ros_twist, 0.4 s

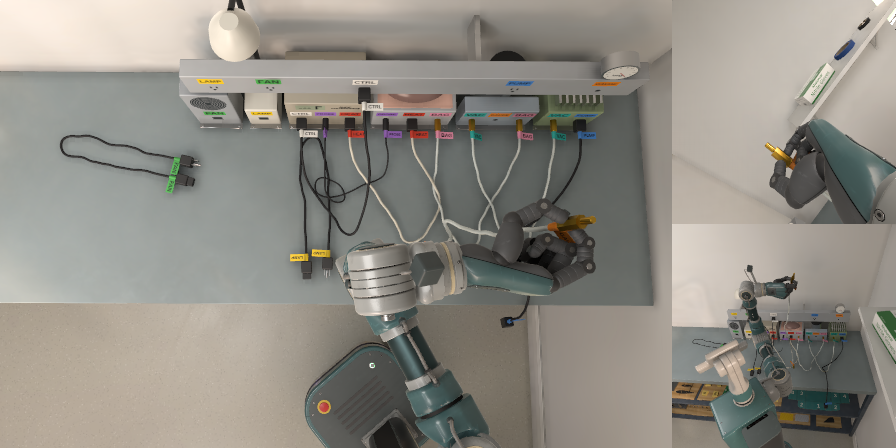R 305 -425 1566, 11 -99 0, -99 -11 0, 1, tips 23 36 106, 18 60 107, 6 45 63, -10 43 56, -22 42 51. Base. Camera 408 -168 2125, 10 -9 -99, -64 -77 0

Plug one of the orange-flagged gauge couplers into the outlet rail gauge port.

twist: {linear: {x: -0.004, y: -0.007, z: -0.001}, angular: {x: 0.00, y: 0.00, z: 0.00}}
gripper: {position: 0.000}
thumb: {thumb_x: 0.000, thumb_y: 0.000, thumb_z: 0.000}
index: {index_x: 0.000, index_y: 0.004, index_z: 0.004}
middle: {middle_x: 0.000, middle_y: 0.000, middle_z: 0.000}
ring: {ring_x: 0.000, ring_y: 0.000, ring_z: 0.000}
little: {little_x: 0.000, little_y: 0.000, little_z: 0.000}
cmd_vel: {linear: {x: 0.000, y: 0.000}, angular: {z: 0.000}}
